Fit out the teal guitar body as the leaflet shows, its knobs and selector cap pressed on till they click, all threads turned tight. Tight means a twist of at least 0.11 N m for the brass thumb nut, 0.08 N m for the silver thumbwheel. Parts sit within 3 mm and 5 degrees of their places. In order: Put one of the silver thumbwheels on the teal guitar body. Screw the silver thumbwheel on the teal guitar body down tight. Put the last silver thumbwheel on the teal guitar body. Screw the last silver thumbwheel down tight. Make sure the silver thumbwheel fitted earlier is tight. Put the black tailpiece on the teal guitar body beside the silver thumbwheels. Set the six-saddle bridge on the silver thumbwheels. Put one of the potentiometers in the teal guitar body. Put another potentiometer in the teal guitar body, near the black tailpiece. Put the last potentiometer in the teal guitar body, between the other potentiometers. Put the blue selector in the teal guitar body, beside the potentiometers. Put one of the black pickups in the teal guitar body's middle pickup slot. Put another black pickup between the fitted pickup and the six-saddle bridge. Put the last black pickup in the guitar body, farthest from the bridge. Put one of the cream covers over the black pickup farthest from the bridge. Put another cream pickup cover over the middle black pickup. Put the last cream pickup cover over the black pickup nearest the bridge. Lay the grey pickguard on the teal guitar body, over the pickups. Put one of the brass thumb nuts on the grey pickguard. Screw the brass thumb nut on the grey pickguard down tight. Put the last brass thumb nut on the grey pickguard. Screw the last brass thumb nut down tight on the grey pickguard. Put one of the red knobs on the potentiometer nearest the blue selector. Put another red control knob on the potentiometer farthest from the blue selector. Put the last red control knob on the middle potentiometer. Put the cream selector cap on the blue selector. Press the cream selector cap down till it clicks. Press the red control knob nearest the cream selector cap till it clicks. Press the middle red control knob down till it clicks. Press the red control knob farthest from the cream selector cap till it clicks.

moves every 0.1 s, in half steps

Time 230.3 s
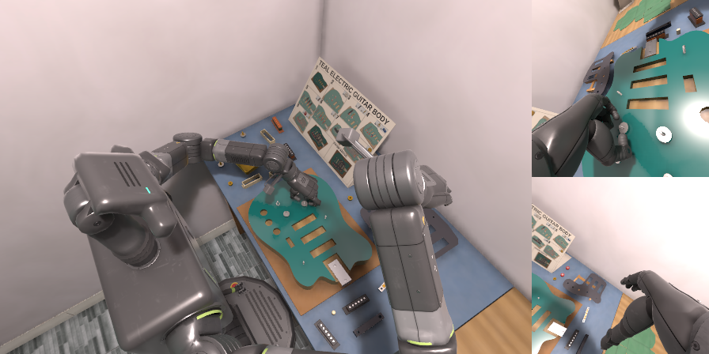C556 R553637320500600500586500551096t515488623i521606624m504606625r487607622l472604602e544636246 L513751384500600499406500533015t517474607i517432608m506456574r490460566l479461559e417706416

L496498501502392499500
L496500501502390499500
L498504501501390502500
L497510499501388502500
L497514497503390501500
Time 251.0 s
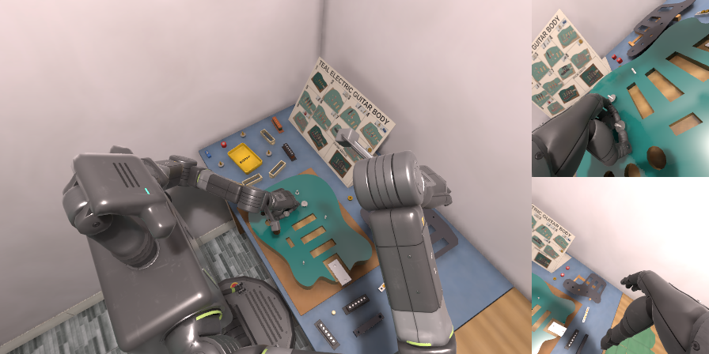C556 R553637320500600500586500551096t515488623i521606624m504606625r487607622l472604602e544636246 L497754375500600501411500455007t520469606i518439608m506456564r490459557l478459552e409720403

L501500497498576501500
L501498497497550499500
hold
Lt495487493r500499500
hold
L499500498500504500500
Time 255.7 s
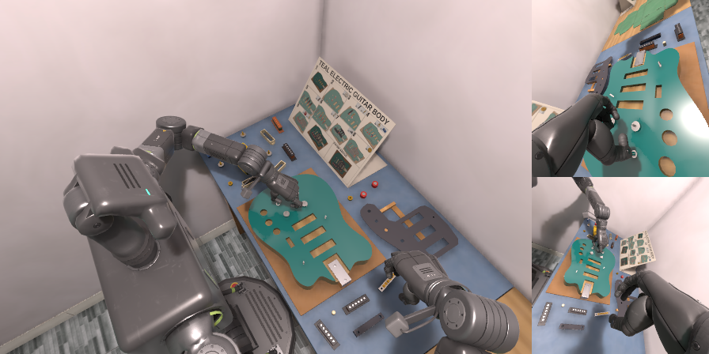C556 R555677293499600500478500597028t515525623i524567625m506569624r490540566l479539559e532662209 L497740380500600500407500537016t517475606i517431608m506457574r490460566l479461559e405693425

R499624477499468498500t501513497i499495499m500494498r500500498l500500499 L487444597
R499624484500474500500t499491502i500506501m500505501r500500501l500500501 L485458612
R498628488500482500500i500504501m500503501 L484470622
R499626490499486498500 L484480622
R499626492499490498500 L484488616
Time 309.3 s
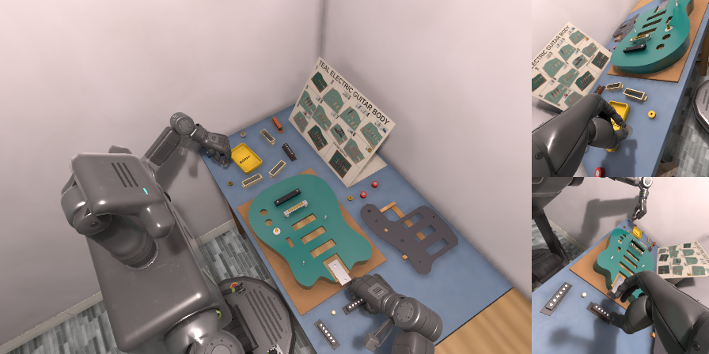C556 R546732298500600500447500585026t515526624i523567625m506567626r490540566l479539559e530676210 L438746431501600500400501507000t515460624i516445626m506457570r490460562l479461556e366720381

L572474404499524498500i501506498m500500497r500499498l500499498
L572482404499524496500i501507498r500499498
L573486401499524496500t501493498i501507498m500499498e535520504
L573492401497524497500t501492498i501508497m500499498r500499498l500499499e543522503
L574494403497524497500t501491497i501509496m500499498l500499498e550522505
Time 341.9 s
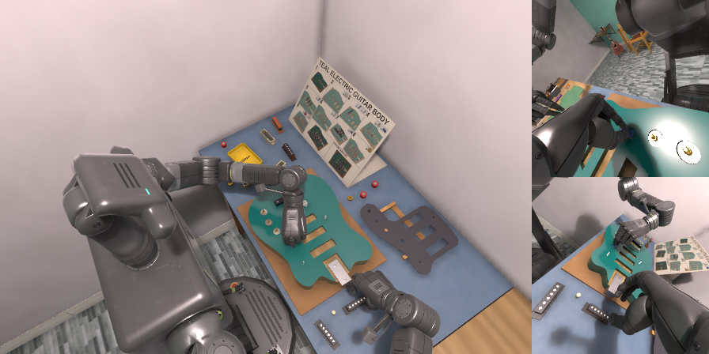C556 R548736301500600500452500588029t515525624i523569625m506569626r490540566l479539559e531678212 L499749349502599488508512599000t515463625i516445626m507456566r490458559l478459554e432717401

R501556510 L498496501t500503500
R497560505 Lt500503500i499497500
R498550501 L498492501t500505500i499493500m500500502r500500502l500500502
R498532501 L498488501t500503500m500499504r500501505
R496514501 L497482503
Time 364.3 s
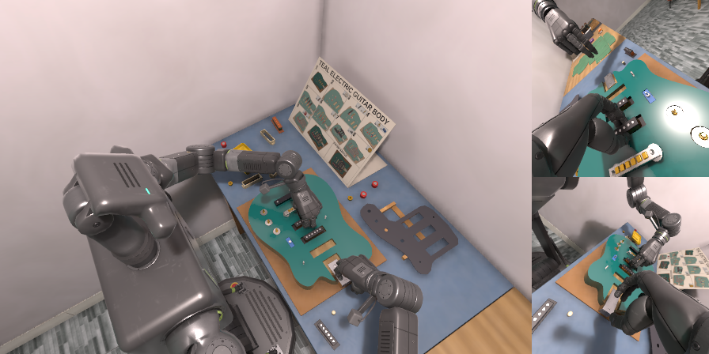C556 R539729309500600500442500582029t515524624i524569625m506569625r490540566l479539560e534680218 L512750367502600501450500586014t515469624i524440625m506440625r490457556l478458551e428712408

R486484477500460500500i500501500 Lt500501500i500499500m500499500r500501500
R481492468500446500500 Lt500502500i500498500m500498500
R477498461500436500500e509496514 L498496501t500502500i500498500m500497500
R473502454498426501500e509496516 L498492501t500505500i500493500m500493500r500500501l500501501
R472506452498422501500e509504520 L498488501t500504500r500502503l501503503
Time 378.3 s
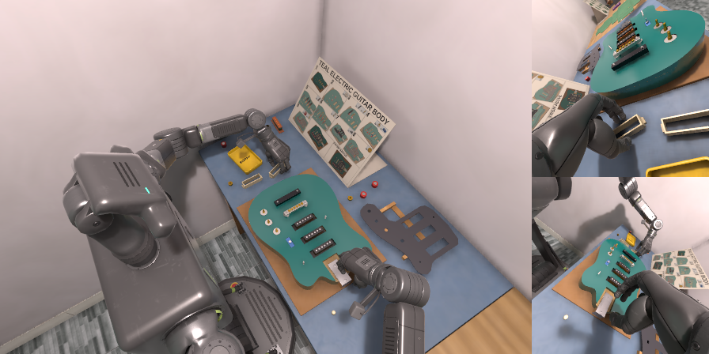C556 R539718311500600500447500585027t515525624i523567626m506568625r490541566l478539559e535676218 L490760430500600500424501565033t515477624i524429625m507429625r490460566l479460559e404703419

hold
hold
Lt500495500i500505500m500505500
hold
Lt500495500i500505500m500505500
Lt500496500i500506500m500505500
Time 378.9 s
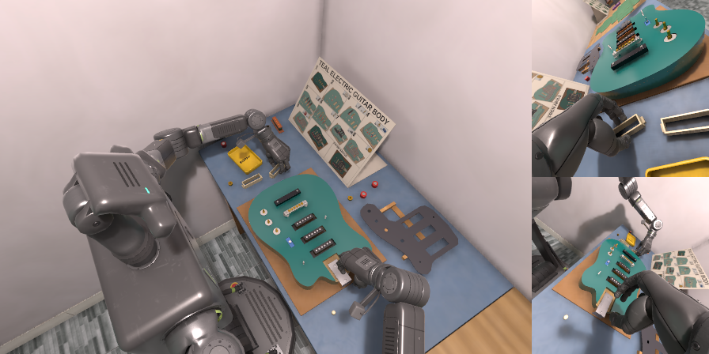C556 R539718311500600500447500585027t515525624i523567626m506568625r490541566l478539559e535676218 L490760430500600500424500565024t515473624i524434625m507434625r490460566l479460559e404703419

Lt500496500i500505500m500505500
Lt500501500i500506500m500505500
Lt500497499i500502499m500501499
Lt501491498i499503499m500502499r500500498l500500498
Lt501488497m500502498r500500497
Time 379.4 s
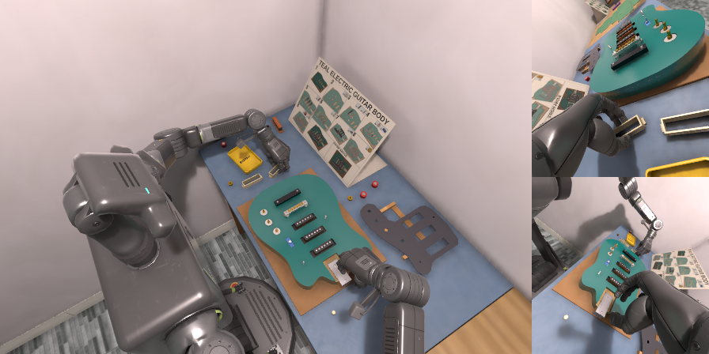C556 R539718311500600500447500585027t515525624i523567626m506568625r490541566l478539559e535676218 L490760430500600500424500565021t515473624i524437626m507437625r490460565l479460559e404703419

Li499504499m499504499l501500497
L497488499r500500497
L499472498i499506498m499505498r500500497l501500498
L503454491m500505498l500500498
L509440474500502500500t501491498r500500497l500500498
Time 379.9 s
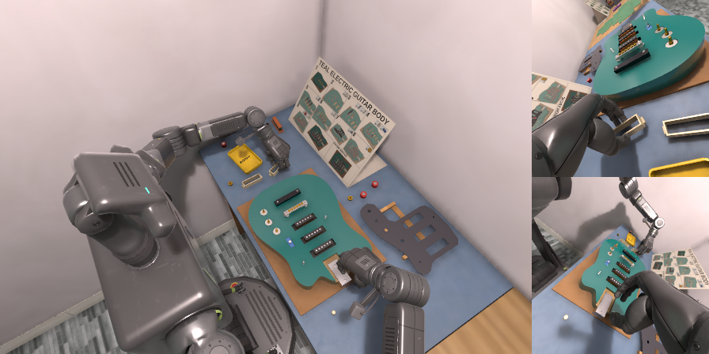C556 R539718311500600500447500585027t515525624i523567626m506568625r490541566l478539559e535676218 L490755429500600500424500565019t515471624i523437626m506437625r490460561l479460555e403701420

L518434450502506499500
L530440423501510497500i500505499r500499497l500499498
L540452401501512497500
L545464389501512497500
L547470382501512497500r500499498l500499498
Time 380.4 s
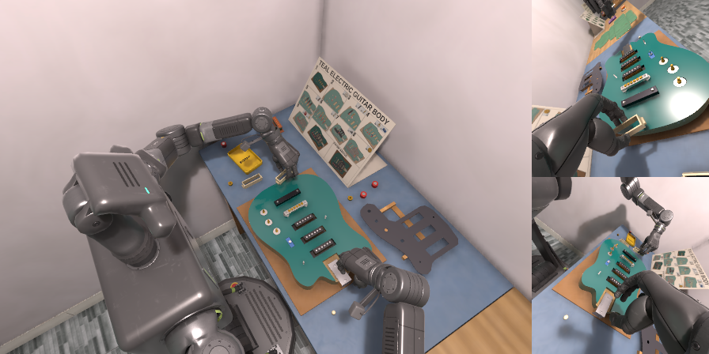C556 R539718311500600500447500585027t515525624i523567626m506568625r490541566l478539559e535676218 L498742411502600501429500571019t515471624i524437626m506437625r490459558l479459553e407701420

L546478380501512497500
L548484380501512497500
L547486378501514497500r499498499
L545490379501514497500
L546492380503514497500
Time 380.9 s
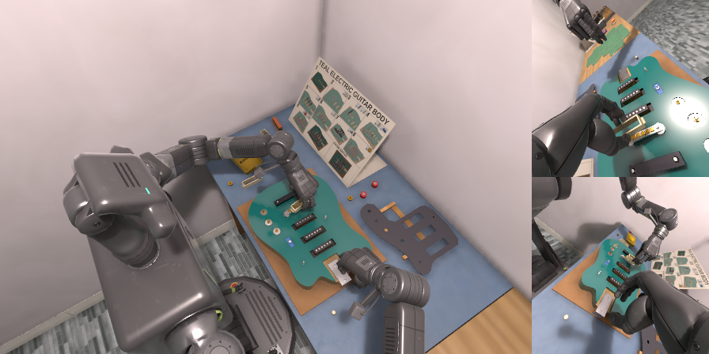C556 R539718311500600500447500585027t515525624i523567626m506568625r490541566l478539559e535676218 L512738376504600503439500580019t515471624i524437626m506437625r490457556l478458551e425708413

L547494384503512495500
L545498389501512496500
L537502400501510497500
L528504418501508497500
L521506441499506498500
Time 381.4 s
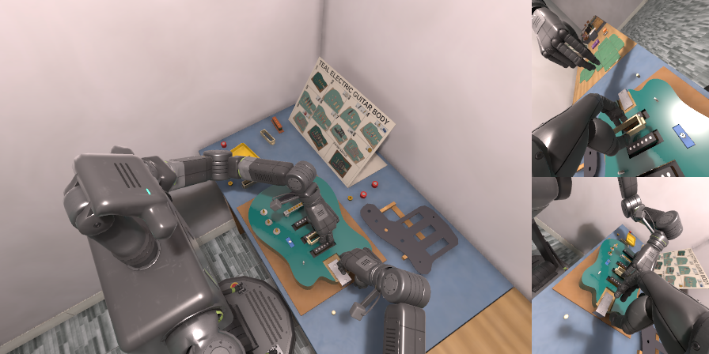C556 R539718310500600500447500585027t515525624i523567626m506568625r490541566l478539559e535676218 L523738348507600505448499585019t515471624i524437626m506437625r490457556l478458551e444711400

L512510465499506498500
L505510484
hold
L497500499
hold
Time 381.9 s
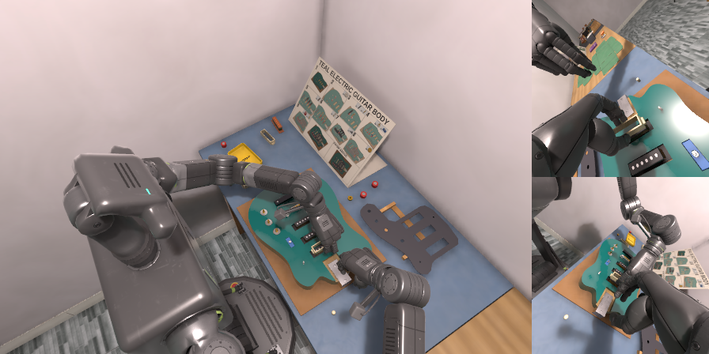C556 R539718310500600500447500585027t515525624i523567626m506568625r490541566l478539559e535676218 L526740342507600504450500587019t515471624i524437626m506437625r490457556l478458551e447712397

hold
hold
hold
L495496504
hold
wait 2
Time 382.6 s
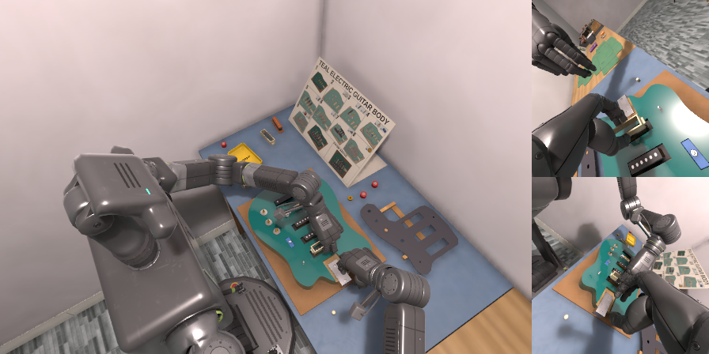C556 R539718310500600500447500585027t515525624i523567626m506568625r490541566l478539559e535676218 L525740343507600504450500587019t515471624i524437626m506437625r490457556l478458551e446712397

L496506501500498500500
L497512503503496501500
L497512503503496501500
L496508501
L496506501
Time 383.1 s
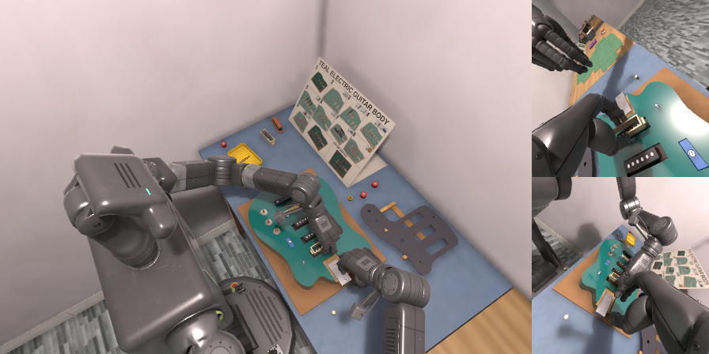C556 R539718310500600500447500585027t515525624i523567626m506568625r490541566l478539559e535676218 L525742343506600505448499586019t515471624i524437626m506437625r490457556l478458551e445713397

L498506501
L498506501
L498508501
L501510502499500503500
L501512502
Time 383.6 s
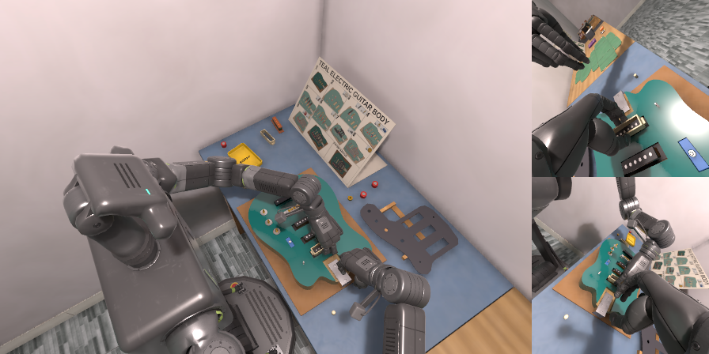C556 R539718310500600500447500585027t515525624i523567626m506568625r490541566l478539559e535676218 L526745343505600505448499585019t515471624i524437626m506437625r490457556l478458551e445714396

L499512503497500503500
L498510501497500503500
L499508503497500505500
L499510503497500505500
L499510503497500505500
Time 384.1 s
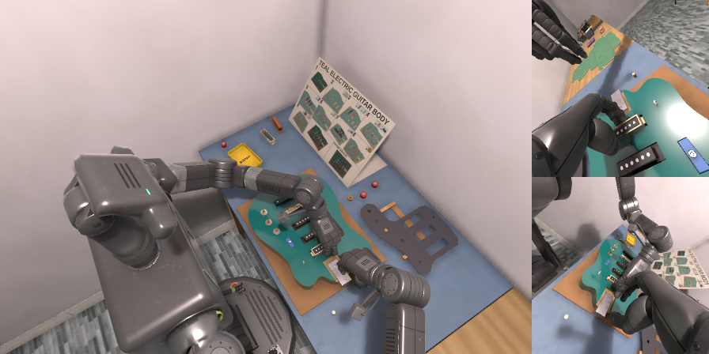C556 R539718310500600500447500585027t515525624i523567626m506568625r490541566l478539559e535676218 L526749343501600502448499586019t515471624i524437626m506437625r490457556l478458551e446714395

L499508503497500505500
L499504503497500505500
hold
L496498501500500500500
hold
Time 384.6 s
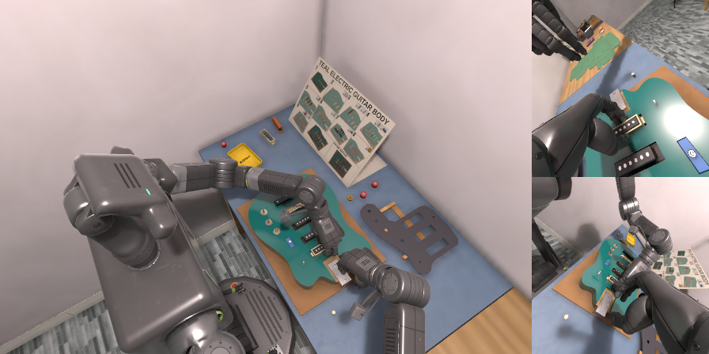C556 R539718310500600500447500585027t515525624i523567626m506568625r490541566l478539559e535676218 L526749343499600501448499586019t515471624i524437626m506437625r490457556l478458551e446714395

hold
Lt501493499i499504499m500503499
Lt500498500i500501500m500501500
Lt500501500i500499500m500499500
Lt500501500i500499500m500499500
Lt500502500i500498500m500498500
Lt500503500i500498500m500498500
Lt500505500i500494500m500495500r500501501l500501501
L498498501t500503500i500494500r500501502
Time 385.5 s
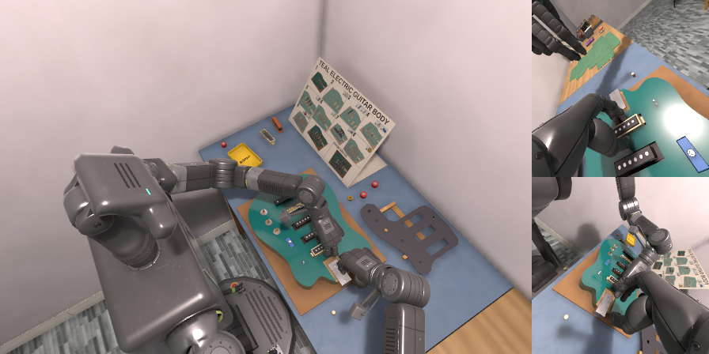C556 R539718310500600500447500585027t515525624i523567626m506568625r490541566l478539559e535676218 L526750343499600501448499586029t515476625i524432626m506432626r490458556l478459551e446714395

Li499494499r500502506l501502505
Lr500501504l501501504
Li500499500l501502504
Li500501500r500502503l500500504
Lr500502504
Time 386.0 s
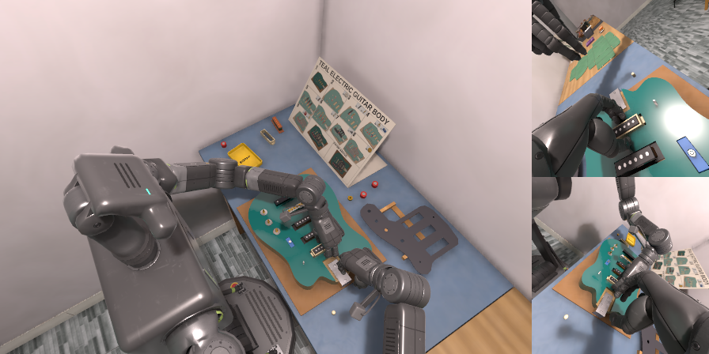C556 R539718310500600500447500585027t515525624i523567626m506568625r490541566l478539559e535676218 L526750343499600501448499586032t515477625i524429625m506430626r490460562l478461557e446714395

L498496501i500502500
L498494501r500500502l501500501
L498492501r500499501l501500501
L496488501r500499501
L495484506500498500500r500499501
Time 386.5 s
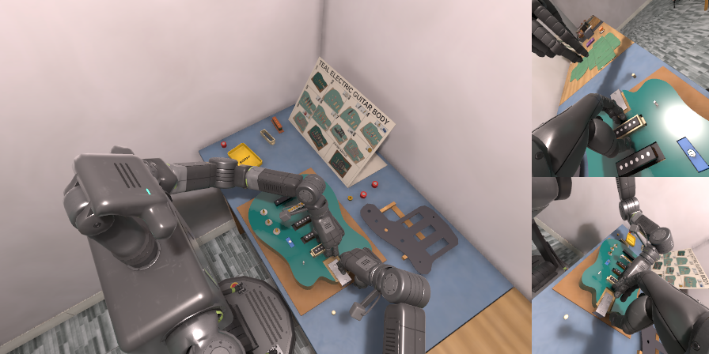C556 R539718310500600500447500585027t515525624i523567626m506568625r490541566l478539559e535676218 L526748343499600501448499586032t515477625i524430625m506430626r490460565l479461560e447714395

L492478515500494500500
L485474538500486500500
L476472562500478500500
L467476586500470500500
L461480601499464498500
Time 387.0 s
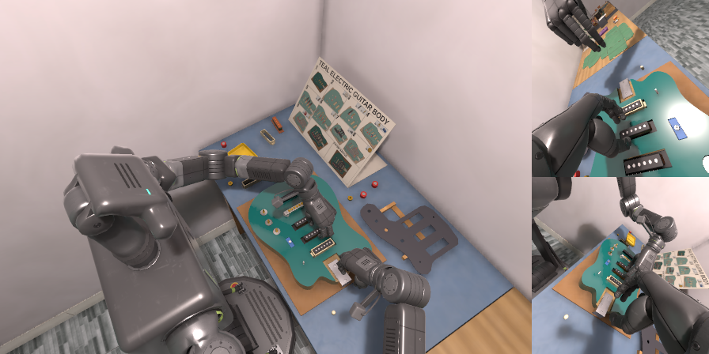C556 R539718310500600500447500585027t515525624i523567626m506568625r490541566l478539559e535676218 L520742359499600501433499574032t515477625i524430625m506430626r490460566l479461560e438712403

L456486613499458498500
L455490617500458500500
L456492619500458500500
L456494619500456500500
L455496617500456500500
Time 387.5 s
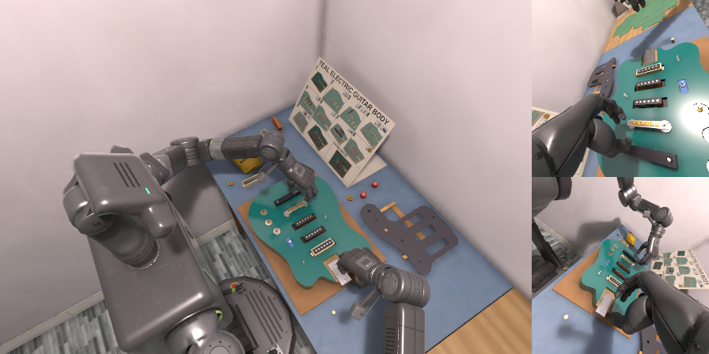C556 R539718311500600500447500585027t515525624i523567626m506568625r490541566l478539559e535676218 L509740390500600500409500542032t515477625i524430625m506430626r490460566l479461560e416709414

L456498619500456500500
L454500620500458500500
L455500617500458500500
L455500617500456500500
L456502619503456501500
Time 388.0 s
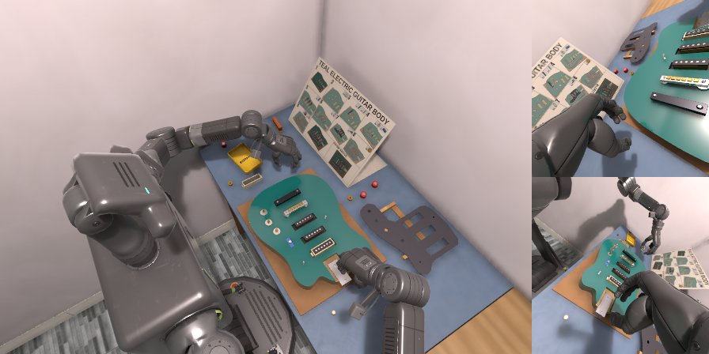C556 R539718311500600500447500585027t515525624i523567626m506568625r490541566l478539559e535676218 L497740423500600499400500502032t515477625i524430625m506430626r490460566l479461560e398702419

L456504619503456501500
L457506616500458500500
L455508617500456500500
L457508616502456499500
L460512611502458499500
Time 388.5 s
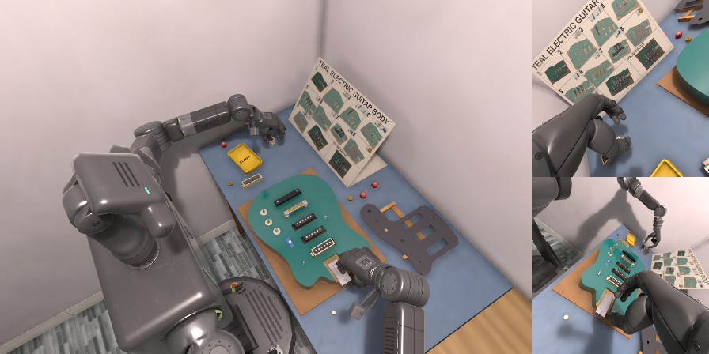C556 R539718311500600500447500585027t515525624i523567626m506568625r490541566l478539559e535676218 L487742451500600499406500466032t515477625i524430625m506430626r490460566l479461560e390697420

L463514602502462499500
L468518584503470501500
L476522564503476501500
L487524538500484500500
L492522515
